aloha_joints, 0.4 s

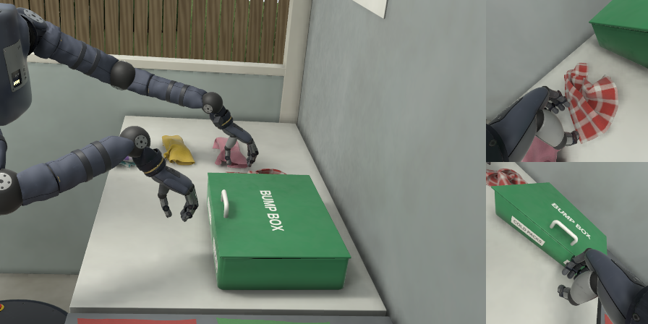R joints 37 43 -42 104 36 -71 33, 573 -219 118, 0 0 -100, 99 17 0, 21, tips 15 29 124, 21 65 125, 4 65 125, -13 65 122, -27 67 109. L joints 57 27 -57 48 43 -48 26, 734 294 48, 0 0 -100, -100 -8 0, 52, tips 15 -14 124, 21 -80 125, 4 -80 125, -13 -81 121, -27 -83 110. Torso joints 748. Base. Camera 684 -1540 832, 3 92 -39, 100 0 8
[1.001, 0.477, -0.997, 0.842, 0.745, -0.840, 0.455, 0.54, 0.015, -0.014, 0.124, 0.021, -0.080, 0.125, 0.004, -0.080, 0.125, -0.013, -0.081, 0.121, -0.027, -0.083, 0.110, 0.645, 0.748, -0.740, 1.815, 0.633, -1.238, 0.570, 0.22, 0.015, 0.029, 0.124, 0.021, 0.065, 0.125, 0.004, 0.065, 0.125, -0.013, 0.065, 0.122, -0.027, 0.067, 0.109, 0.748, 0.000, 0.000, 0.000]

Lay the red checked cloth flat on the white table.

[0.992, 0.427, -0.995, 0.734, 0.748, -0.770, 0.416, 0.54, 0.015, -0.014, 0.124, 0.021, -0.080, 0.125, 0.004, -0.080, 0.125, -0.013, -0.081, 0.121, -0.027, -0.083, 0.110, 0.645, 0.748, -0.740, 1.815, 0.634, -1.238, 0.570, 0.21, 0.015, 0.029, 0.124, 0.021, 0.064, 0.125, 0.004, 0.065, 0.125, -0.013, 0.066, 0.122, -0.027, 0.067, 0.109, 0.748, 0.000, 0.000, 0.000]
